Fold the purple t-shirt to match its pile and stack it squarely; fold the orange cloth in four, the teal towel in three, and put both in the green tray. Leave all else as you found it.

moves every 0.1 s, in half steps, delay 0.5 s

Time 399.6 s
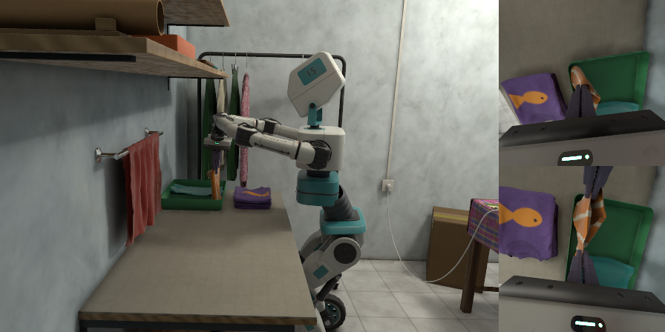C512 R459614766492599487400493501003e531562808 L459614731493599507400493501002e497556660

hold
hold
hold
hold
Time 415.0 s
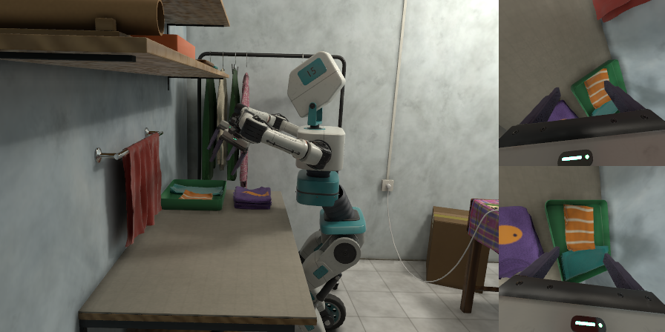C512 R462595767455589493414459531110e545556822 L472599699459590515416456531110e506544614

R512498500499502498500 L517496490499502498500
R507498500 L510500494
hold
hold
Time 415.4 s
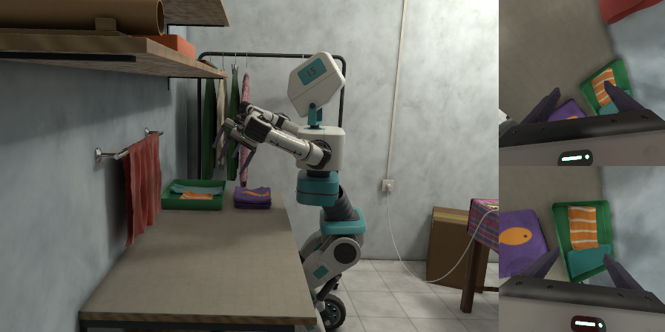C512 R468593767456589493415461534110e547555823 L481597693459590514416457533110e509542608

hold
hold
hold
hold
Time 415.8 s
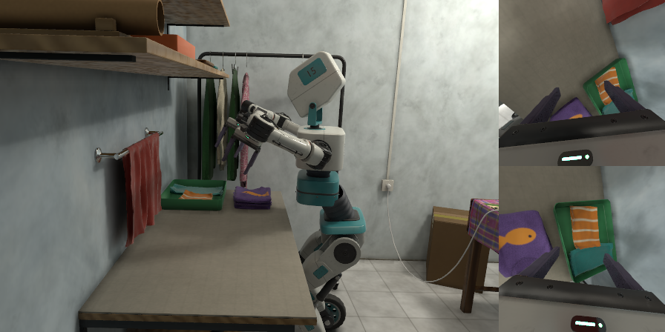C512 R470592767456590493415461535110e548555824 L485597691460591514416458535110e510542607

hold
hold
hold
hold
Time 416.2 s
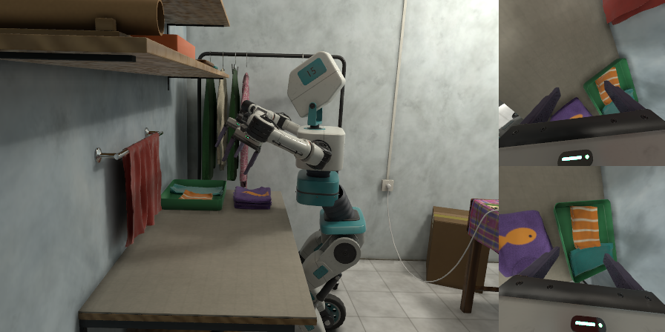C512 R470592767456590493415461535110e548555824 L485597691460591514416458535110e510542607

hold
hold
hold
hold
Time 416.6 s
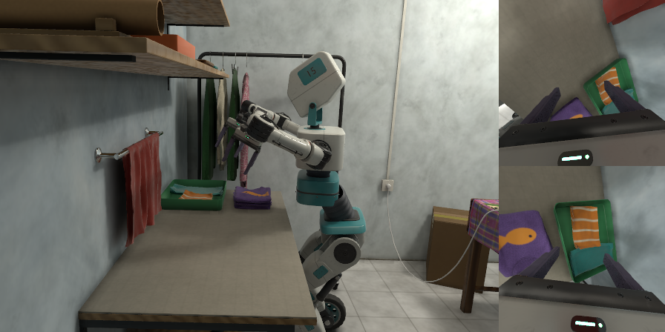C512 R470592767456590493415461535110e548555824 L485597691460591514416458535110e510542607

done
